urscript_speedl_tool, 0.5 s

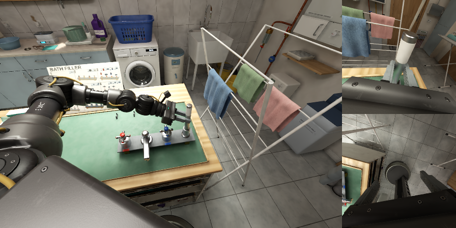R 393 322 57, 0 100 0, 64 0 -77, 110. L 80 465 420, 94 34 -8, -8 0 -100, 24. Base. Camera 647, 0 72 69, 100 0 0

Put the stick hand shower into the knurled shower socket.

speedl(in_tool([0.000, 0.000, 0.000, 0.00, 0.00, 0.00]), a=5) # right
rq_move(0) # right
speedl(in_tool([0.000, 0.000, 0.002, 0.00, -0.01, 0.00]), a=5) # left
rq_move(139) # left
set_base([0.000, 0.000, 0.000])
